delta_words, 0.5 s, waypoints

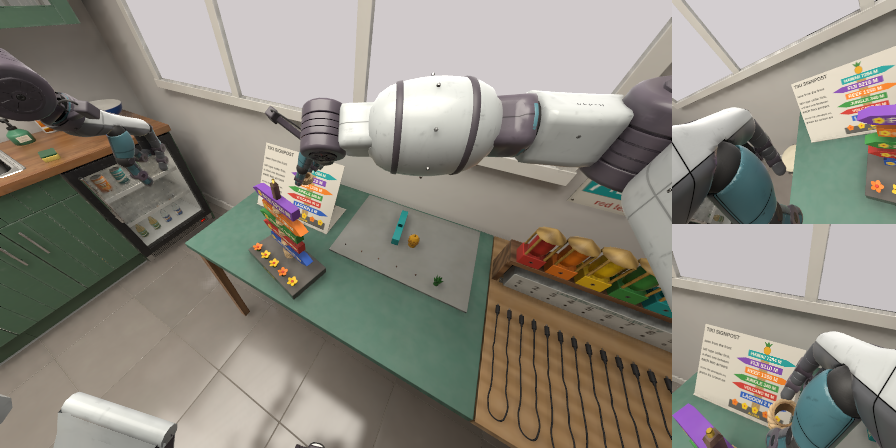R -85 351 539, -43 88 19, 41 0 91, 23, tips 22 28 153, 23 86 154, 9 56 78. L -455 308 487, 0 100 0, -4 1 -100, 26, tips 22 -26 153, 22 -90 155, 9 -54 92. Base. Head 12 46. Camera 751, 0 71 70, 100 0 0

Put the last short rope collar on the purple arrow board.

R left 51 up 27 near 17 ccw 5 close 15t501514498i502486497m500500500 L down 1 close 1t501500500i500501500m500501499 E500500
